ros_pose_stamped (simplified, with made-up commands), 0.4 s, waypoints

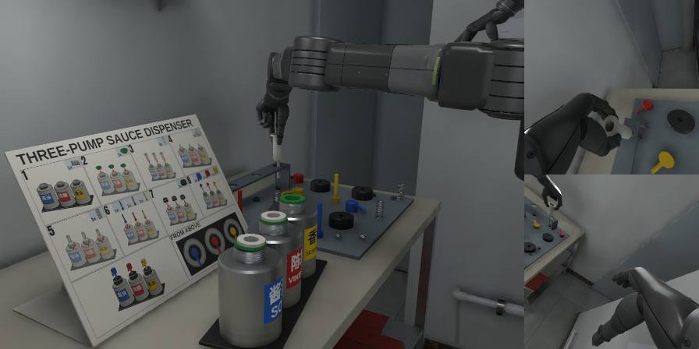R 630 -317 369, 0 0 -100, 83 56 0, 96, tips 15 -12 123, 21 106 124, 4 106 125, -13 107 122, -28 104 102. L 706 278 158, 0 0 -100, -99 16 0, 19, tips 15 -28 124, 24 -62 125, 7 -62 125, -9 -41 57, -21 -40 52. Base. Camera -482 796 421, 89 -36 -27, -37 -93 0
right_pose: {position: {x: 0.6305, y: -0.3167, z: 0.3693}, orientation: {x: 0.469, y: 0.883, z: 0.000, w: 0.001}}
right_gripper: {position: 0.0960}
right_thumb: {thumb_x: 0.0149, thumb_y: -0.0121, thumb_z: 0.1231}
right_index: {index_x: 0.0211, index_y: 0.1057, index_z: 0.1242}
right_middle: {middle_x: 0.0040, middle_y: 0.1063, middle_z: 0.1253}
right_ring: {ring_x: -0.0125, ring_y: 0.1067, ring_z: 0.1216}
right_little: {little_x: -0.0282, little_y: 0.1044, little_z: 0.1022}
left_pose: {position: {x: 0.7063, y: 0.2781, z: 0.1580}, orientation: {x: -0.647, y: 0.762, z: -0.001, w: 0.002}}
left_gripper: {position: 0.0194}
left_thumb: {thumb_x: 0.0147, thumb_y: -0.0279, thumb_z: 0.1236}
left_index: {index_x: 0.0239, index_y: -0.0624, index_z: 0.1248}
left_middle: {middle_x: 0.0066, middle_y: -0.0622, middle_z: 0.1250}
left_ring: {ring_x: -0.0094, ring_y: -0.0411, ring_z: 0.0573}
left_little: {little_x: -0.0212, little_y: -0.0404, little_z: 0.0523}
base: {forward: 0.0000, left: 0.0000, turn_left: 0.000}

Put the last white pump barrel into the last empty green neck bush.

right_pose: {position: {x: 0.6310, y: -0.3172, z: 0.3689}, orientation: {x: 0.470, y: 0.883, z: 0.003, w: -0.001}}
right_thumb: {thumb_x: 0.0149, thumb_y: -0.0120, thumb_z: 0.1231}
left_pose: {position: {x: 0.6970, y: 0.2809, z: 0.2166}, orientation: {x: -0.645, y: 0.765, z: -0.001, w: 0.002}}
left_gripper: {position: 0.0050}
left_thumb: {thumb_x: 0.0151, thumb_y: -0.0357, thumb_z: 0.1222}
left_index: {index_x: 0.0231, index_y: -0.0572, index_z: 0.1242}
left_middle: {middle_x: 0.0056, middle_y: -0.0592, middle_z: 0.1230}
left_ring: {ring_x: -0.0100, ring_y: -0.0426, ring_z: 0.0559}
left_little: {little_x: -0.0215, little_y: -0.0421, little_z: 0.0507}
base: {forward: 0.0000, left: -0.0003, turn_left: -0.001}
